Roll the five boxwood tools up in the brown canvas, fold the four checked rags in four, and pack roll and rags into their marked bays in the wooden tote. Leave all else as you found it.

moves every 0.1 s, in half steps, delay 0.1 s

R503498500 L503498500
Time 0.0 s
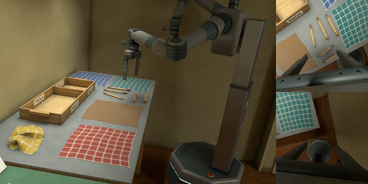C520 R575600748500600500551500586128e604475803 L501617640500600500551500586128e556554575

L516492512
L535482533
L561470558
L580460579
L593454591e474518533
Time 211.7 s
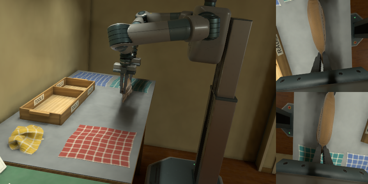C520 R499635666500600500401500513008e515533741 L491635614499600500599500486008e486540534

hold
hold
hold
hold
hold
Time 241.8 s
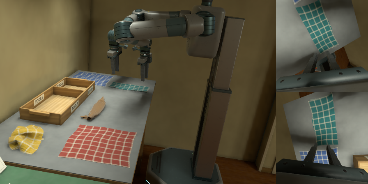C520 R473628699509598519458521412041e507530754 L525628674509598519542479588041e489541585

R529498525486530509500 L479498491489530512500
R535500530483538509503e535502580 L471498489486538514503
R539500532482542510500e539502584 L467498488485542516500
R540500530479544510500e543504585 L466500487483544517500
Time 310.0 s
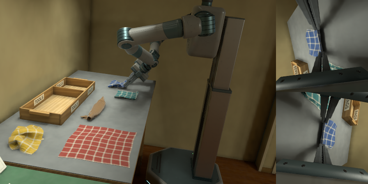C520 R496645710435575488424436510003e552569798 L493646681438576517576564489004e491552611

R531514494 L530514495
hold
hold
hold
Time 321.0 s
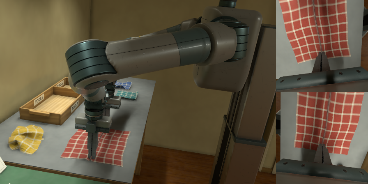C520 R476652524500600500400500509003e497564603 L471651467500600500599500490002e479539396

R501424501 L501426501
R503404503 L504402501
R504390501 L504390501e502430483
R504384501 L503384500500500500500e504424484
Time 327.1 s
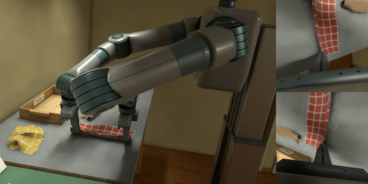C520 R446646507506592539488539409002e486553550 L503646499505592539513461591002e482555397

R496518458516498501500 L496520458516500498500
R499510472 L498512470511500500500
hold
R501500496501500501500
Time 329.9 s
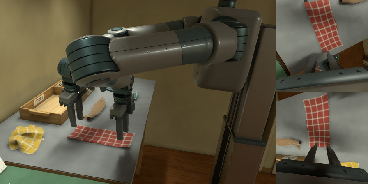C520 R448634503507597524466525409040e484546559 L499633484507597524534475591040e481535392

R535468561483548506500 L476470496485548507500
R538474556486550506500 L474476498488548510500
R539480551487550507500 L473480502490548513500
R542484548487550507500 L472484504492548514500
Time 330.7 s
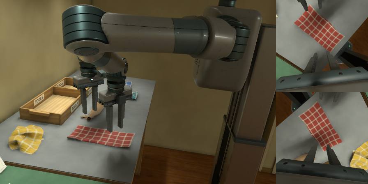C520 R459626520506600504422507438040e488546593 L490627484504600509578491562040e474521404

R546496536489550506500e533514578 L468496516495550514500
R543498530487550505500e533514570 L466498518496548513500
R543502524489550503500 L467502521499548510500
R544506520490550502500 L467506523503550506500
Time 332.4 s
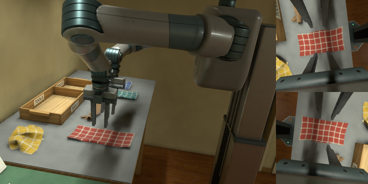C520 R478630528498599486401500514040e503558618 L474630495502599514599500487040e470516415

hold
hold
R501500499
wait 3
R503520494497500500500 L503520500497500500500e497528506
R503542489494500500500 L503542500494500500500e496556507
R502568483490500502500e510532496 L503568500492500500500e493576519
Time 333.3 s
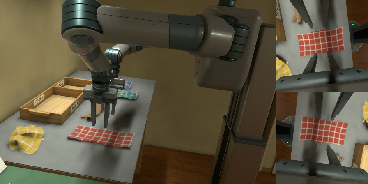C520 R478632527498599486401500514040e503558618 L474631496502599514599500487040e470517415

R500580480487500502500e521554498 L500582500490500502500
R498580484 L500582500
R501574490493500502500 L501576501
R503558494 L503560500
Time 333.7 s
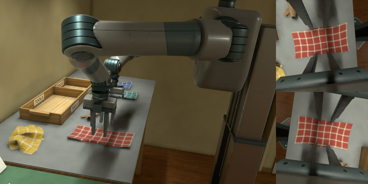C520 R478643525498598481401500514040e506565618 L474643495502600509599500487040e469527418

R503542497 L503544500
R503530497 L501532499
R501520499 L501522499
hold
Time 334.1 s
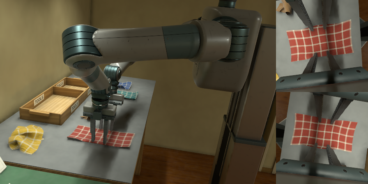C520 R478650524497598480401500513040e508570617 L474650496501600509599500487040e469534420

R501506501
hold
hold
R501504501500500500496 L500502500500500500496
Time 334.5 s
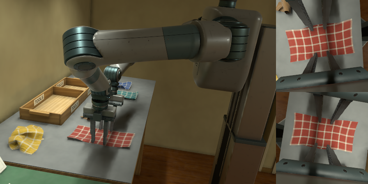C520 R478651524497598479401500513040e508570617 L474651496501600509599500487040e469535420

R500504500500500500490 L500502500500500500490
R499504501 L497502500
R499504501500500500495 L497502500500500500495
R496504502
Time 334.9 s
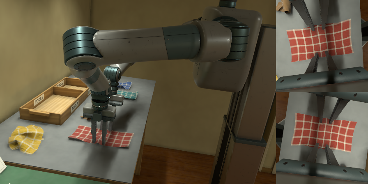C520 R477651524497598479401500513026e508570617 L473651496501600509599500487025e469535421

R496504502500500500495 L497502500500500500495
L496502502
R496504502500500500494 L494502500500500500494
hold
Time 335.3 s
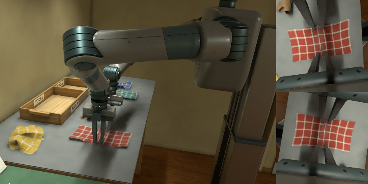C520 R477651524497598479401500513015e508570617 L473651496501600509599500487015e469535421

R496504502500500500495 L496502499499500501495
L496502499
R499504501503500500497 L497502500500500500497
R499504501 L497502500
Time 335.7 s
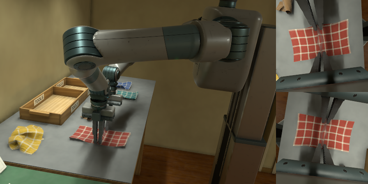C520 R476651524497598479401500513006e508570617 L472651496501600508599500487006e469535421

R497504500 L497502500
R496504502500500500500 L496502499
R496504502 L494502500
hold
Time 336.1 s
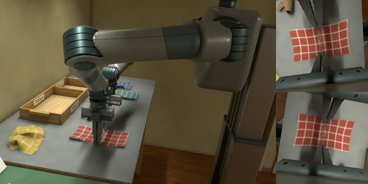C520 R476651524497598480401500513006e507570616 L472651496502600509599499487006e469535421

hold
L500502500
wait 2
R501488501 L500486500
R501468501 L500468500
R501446501500500500495 L500444500e498460493
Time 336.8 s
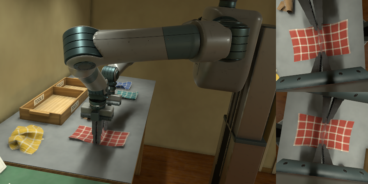C520 R475651524497598479401500513005e507570616 L471651496502600509599499487005e469535421

R503426500 L503426500e498446490
R503416500 L504414498e500438489
R504408498 L504408498e500436489
R501400499e486464506 L501400499e502430486
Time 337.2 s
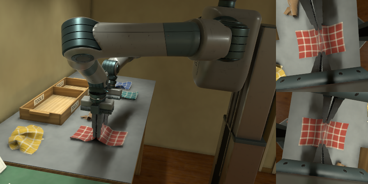C520 R475642525497598479401500513004e506565618 L471642496502600509599500487005e469528419

R501394501e479442508 L503394500e505426486
R503390508 L503390508
R505390521501500501500 L505390521500500503500
R508408549502500507500 L508408549500500508500
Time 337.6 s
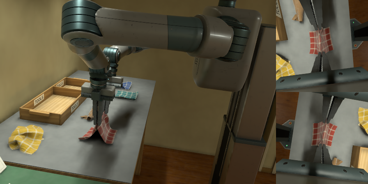C520 R475629525497598479401500513004e503557619 L471629496501600509599500487005e470517417

R512430580503500517500 L512430580500500517500
R513456609503500523500 L514456607503500523500e483470602
R514476624503500525500 L514474624503500525500
R516486631503500525500 L515486630503500525500
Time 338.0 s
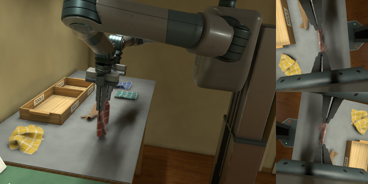C520 R476615534491598480401493513004e507549628 L472615505495599510599506487005e468509424

R516492631503500525500 L516492631503500525500
R514494627505500524500 L516494628503500525500
R513496623505500524500 L514496624505500527500e503508639
R511498616505500524500 L511498616505500524500
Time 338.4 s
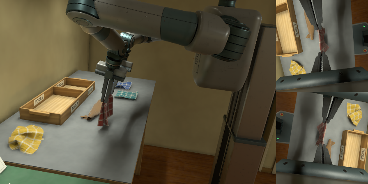C520 R478613551479596481403482513004e523547645 L474613523484598511598518487005e467508445

R508500607503500523500 L508500607505500524500
R507500600505500521500e606478565 L505500602505500521500
R505500596503500520500 L505500599503500520500
R505502596503500520500 L504500598503500520500
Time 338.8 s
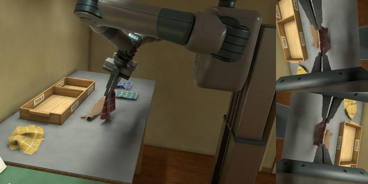C520 R479613569468593483405470513004e540544657 L475613540472595512595530487005e468510464

R505502596503500520500 L504500598503500520500
R502502596503502523500 L504502595505500521500
R504502592503502523500 L504502592505500521500e535516600
R502504582503500520500 L502504582503500520500e533518587
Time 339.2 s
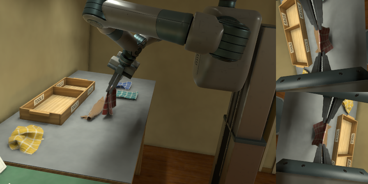C520 R480614586458589485410459512004e556541664 L475614557461591514591541488005e472512479

R502506571502500516500 L502506571503502517500e526532566
R500508558502500513500 L501508557502502513500e517548543
R498508545502500510500 L500508544502500510500
R499506530 L499504530502500507500
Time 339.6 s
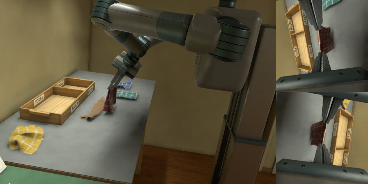C520 R480615598450585486414451512004e569538668 L476615569453587515586549488005e476516491

hold
hold
hold
L503500497501500501500
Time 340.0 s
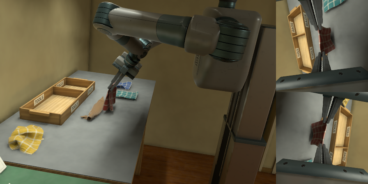C520 R479616602447584486415449511004e573537669 L475616573451586515585551488005e477520494

hold
hold
L501498499
hold
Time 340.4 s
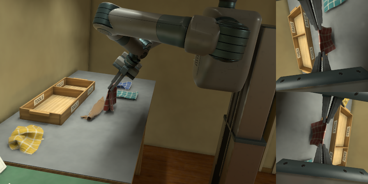C520 R479616602447584486415449511004e573537669 L475616573450585516585552489005e477520494

hold
R501496496 L501496496
L500496494
hold
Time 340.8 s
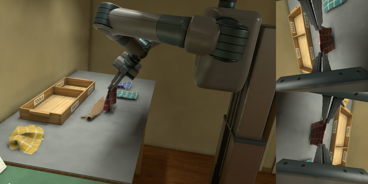C520 R479616602447584486415449512004e573537669 L475616573450585516585552488005e477520494

R501496496
hold
hold
hold
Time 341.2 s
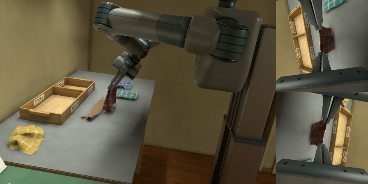C520 R479616601447584486415449511004e572537669 L475616573450585516585552488005e477520493

hold
hold
hold
hold
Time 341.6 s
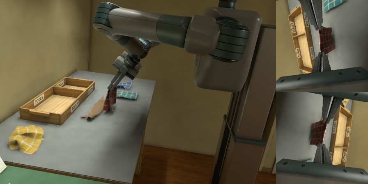C520 R479616601447584486415449511004e572537669 L475616573450585516585552488005e477520493

hold
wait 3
R503500497 L503500497
R511508497500500503500 L510508496500500503500
R521518495502500507500 L520518494500500506500
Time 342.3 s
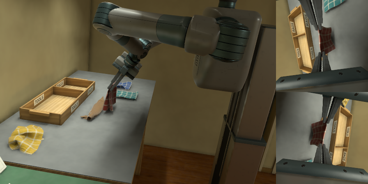C520 R479616601447584486415449512004e572537669 L475616573450585516585552489005e477520493

R532528495502500510500 L534528494500500508500e503570503
R541536492500500511500 L542534493502500510500e503588500
R548538490502500510500 L549538492502500510500e507604501
R552540489502500510500 L551540490502500510500e513602504
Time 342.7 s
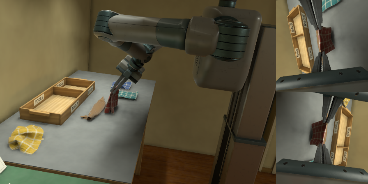C520 R484620601444582487417445511004e575538669 L479620572447583516583555488005e478526494

R556540490 L556542490503500508500e517600505
R558544491500500506500 L558544491502500507500e520590508
R559548490 L558548491e524592506
R559552490500500503500 L558550491e526590505
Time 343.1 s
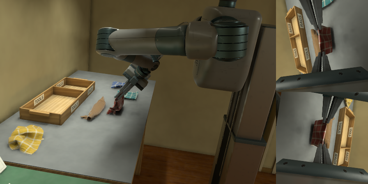C520 R492627600441580487419442511004e580540669 L487627571444581517580558489005e479541494

R556554490 L556554490e528582508
R556554490 L558556489e528574508
R556554490 L558556489e531576505
R559552490 L558554489e534580502
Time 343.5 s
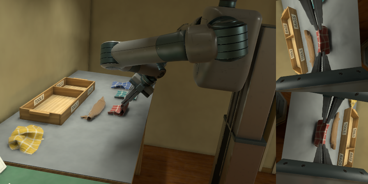C520 R500635599440579487420441511004e583542669 L496635570443581517580559489005e483554495

R556548490 L555546492e534574502
R552542492 L552540492e531558505
R549536492 L549536492e529544511
R549532492 L549532492
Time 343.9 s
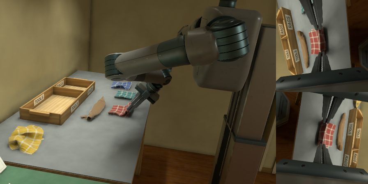C520 R507642598440579487420441511004e585545669 L503642569443581517580559489005e488565496

R546528492 L545528493
R539522493 L539524493e524540504
R528516494 L528516494e518532498
R515508495
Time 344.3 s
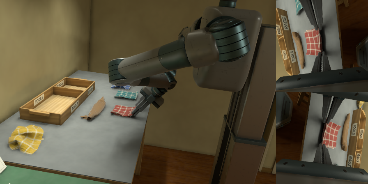C520 R515647597440579487420441511004e586547668 L510647568443580517580559489005e492570497

hold
hold
hold
hold
hold
